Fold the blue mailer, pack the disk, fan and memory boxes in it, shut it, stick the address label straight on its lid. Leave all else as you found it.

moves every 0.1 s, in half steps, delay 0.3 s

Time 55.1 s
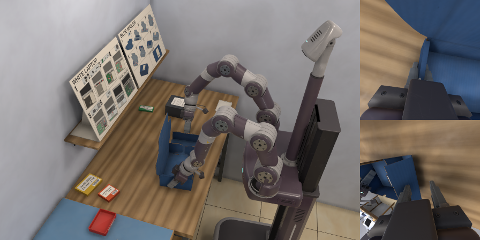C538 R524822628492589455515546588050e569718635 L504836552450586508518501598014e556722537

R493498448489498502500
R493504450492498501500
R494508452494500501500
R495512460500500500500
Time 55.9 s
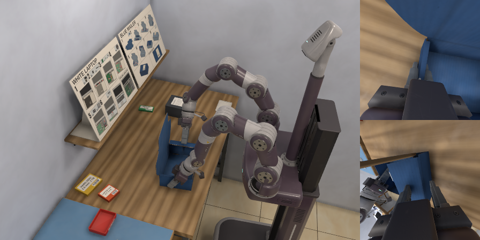C538 R521820608490583446514555582051e567717626 L504836552450586508518501598014e556722537

hold
R502510498517500497481
R502518498532500493500
R503520496536498492500
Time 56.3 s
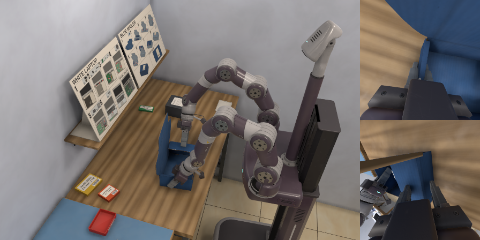C538 R520821605490584447514554583051e566718625 L504836552450586508518501598014e556722537

R503520496536498494500
R500518500535500498500
R498516502536502504500
R494516501535502508500
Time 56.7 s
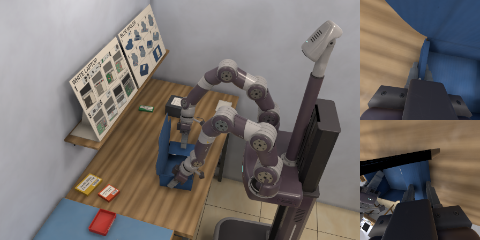C538 R520824605494593463516538591033e566716619 L504836552450586508518501598014e556722537

R492512501530502511500
R487508502521502520500
R486506502512504526500
R486504502503504529500
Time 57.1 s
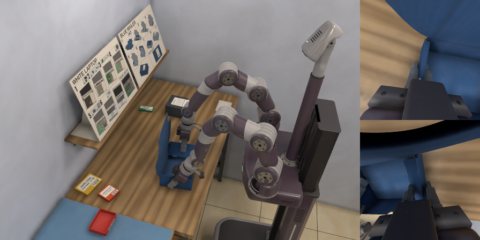C538 R520828605492599488517513598032e566715610 L504836552450586508518501598014e556722537

R487502502499502530500
R487506506503500531500
R487510506507500530500
R489512506512500526500
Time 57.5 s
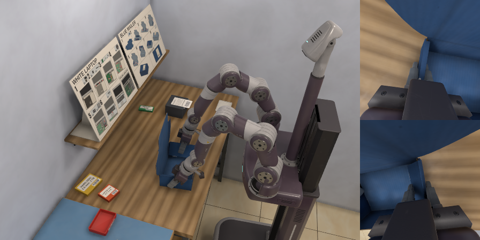C538 R517829605474597498518506598032e567714607 L504836552450586508518501598014e556722537

R493514507519502520500
R498518510518502511500
R504520513514500502500
R506516511
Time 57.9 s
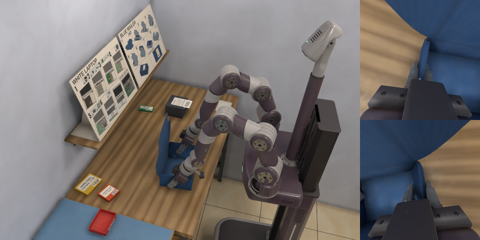C538 R514831606454589503516506598032e567716606 L504836552450586508518501598014e556722537

hold
hold
hold
R505502507507500497474
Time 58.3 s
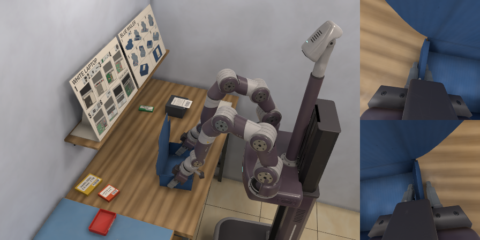C538 R513834607449585511517497599033e565719603 L504836552450586508518501598014e556722537

R506500511511500496500
R504500511509500497500
hold
hold
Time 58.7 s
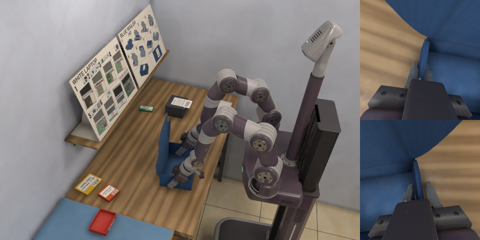C538 R514834608450585513517495598033e564719603 L504836552450586508518501598014e556722537

R503508505504502501497
R503514505
R501516504
R501522504502500500500
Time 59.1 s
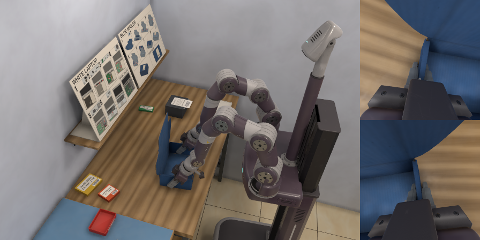C538 R514834609451586514516493598015e564719602 L504836553450586509519501598014e556722537

R502528502500498500500
R502530502498498500500
R502530502
hold
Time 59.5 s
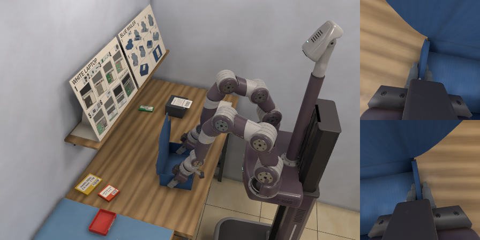C538 R514835609450585516518492598016e563720602 L504836553450586509518501598014e555722537

hold
hold
R501524506506496503519 L497510491495500503521
L497516485489500504500
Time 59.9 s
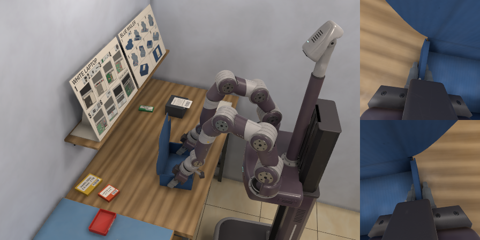C538 R514836609452586514518494598016e563721603 L504836553450586508518501598014e555722537

R501524506508498503500 L497522481487498504500
R499518506 L497524481491498503500
R498500498493498507500 L497506491504500501500
R497476491480498509500 L498484502518502501500
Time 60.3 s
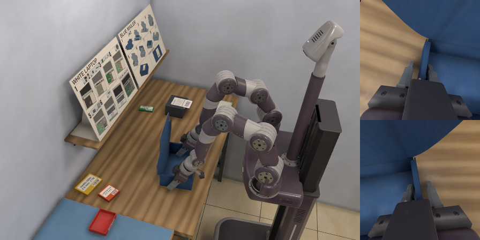C538 R514836609452587515517492598035e562721602 L503836552449586505518505598035e555722538

R499448492474498508500 L499460504526504501500
R507426493475498502500 L505440505527504499500
R519418497486498489500 L516430501514502488500
R524418504496498477500 L519428495500502480500
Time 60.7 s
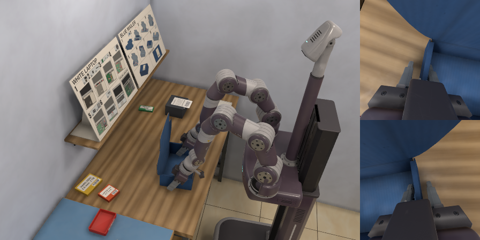C538 R514835609452587510518498598035e565719604 L503835550451587505515503599035e556720537

R530432524502498464500 L521434485490502474500
R541448546503500458500 L523442474489502470500
R549466568500508465500e514486513 L529456450488500465500e497460483
R554480585499516473500 L534470431486498465500
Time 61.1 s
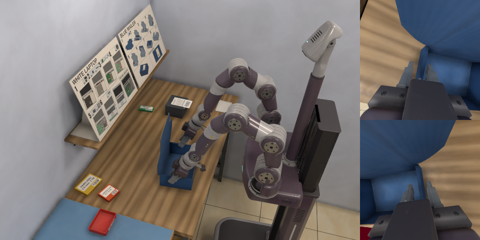C538 R517818608458591500517508598035e577706608 L505821550458589515517492598035e566711529

R557488593497522481500 L542484420491492472500
R558494598498526486500 L552492414493488481500
R560494600498528487500 L556492412495484485500
R560494600498528487500 L553494418497484485500
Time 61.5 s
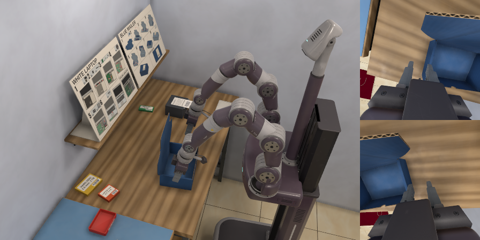C538 R527810622482598502524503597035e583701614 L511810539479598506515497599035e568703524

R558494599500528488500 L533498449498490489500
R553494593500526490500 L513500484
R534496559499516492500
hold
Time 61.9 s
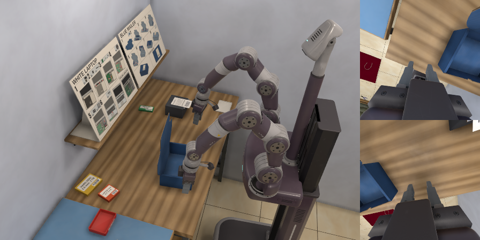C538 R539809644492600501543502590035e587700624 L521808521491600501504499600035e573700517

R504498501
hold
hold
hold
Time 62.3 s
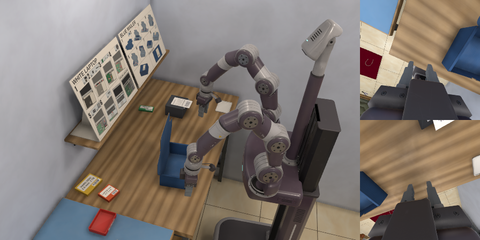C538 R547809657497600501554500584035e589701630 L522808519493600500502500600035e573700517

L502498498
R502500500 L505498497
hold
R502498500
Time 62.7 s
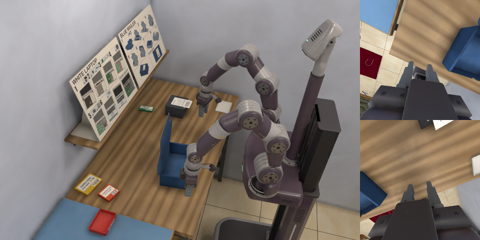C538 R547808657497600502554500584035e589701630 L522809519493600500502500600035e573700517

hold
hold
B503503498
B512510493
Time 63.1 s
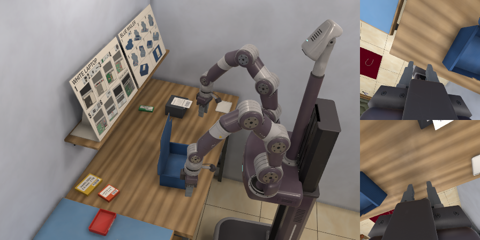C538 R547808657497600502554500584035e589701630 L523808518493600500502500600035e574700516

B523520487
B533529481
L491506494 B539534478
B539533478
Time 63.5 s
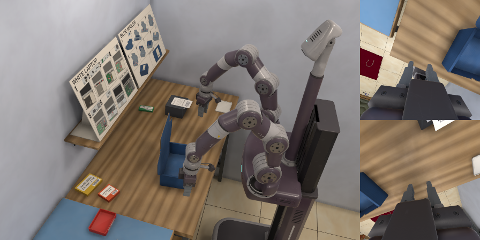C538 R545808657497600502555500584035e587701629 L520808518492600500504500600035e571700516

B535530480
B525522485
B514512491
hold
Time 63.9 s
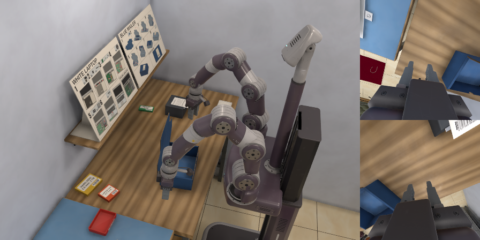C538 R531808650498600502560499580035e573701621 L496809514493600501510499599035e549700509

hold
hold
hold
hold
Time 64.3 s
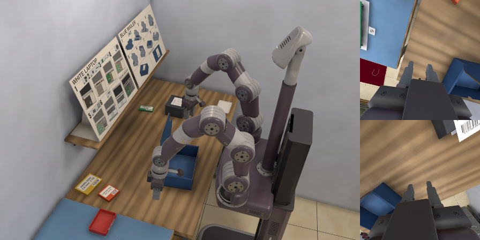C538 R528808649498600502562500578035e567701618 L490809514493600501513500599035e540699507

hold
hold
hold
L454508520502504513540
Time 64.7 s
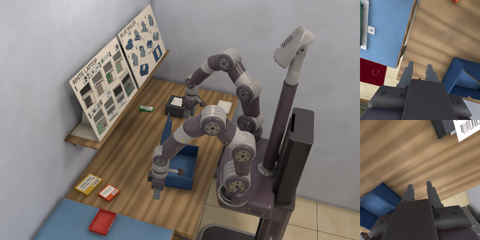C538 R527809649498600502562500579035e567701618 L489809514493600501513500599035e540700507

L405516542504506523540
L390518550505508527540
L388518549505508531527
L392516548505508531500
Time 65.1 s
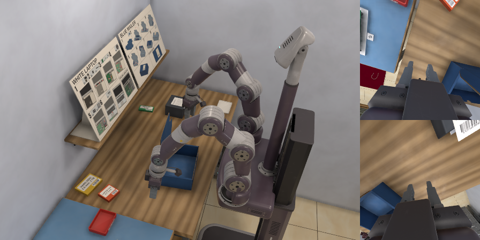C538 R528808649497600502562500578035e567701618 L483810517487599502514500599052e538701508

L394514548507508530500
L398514547505508527500
L405516542504506525500
L410516539504506521500
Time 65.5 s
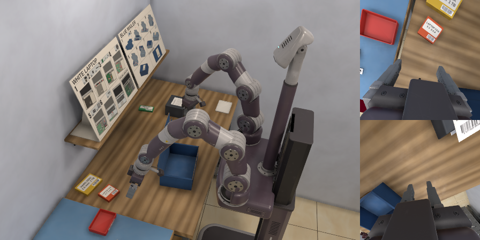C538 R528808649498600502562500579035e567701618 L458814528467594507520500598094e526708512

L410516537505504519500
L415518536505504517500
L419518532503504515500
L421516531504502513500
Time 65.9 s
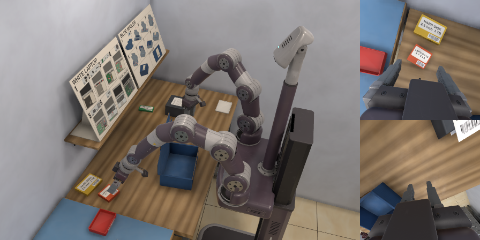C538 R528808649498600502562500579035e567701618 L437818537454588512525500597094e515719517

L426516530504502513500
L432516529504502513500
L441514526502502511500
L460508517503502509500
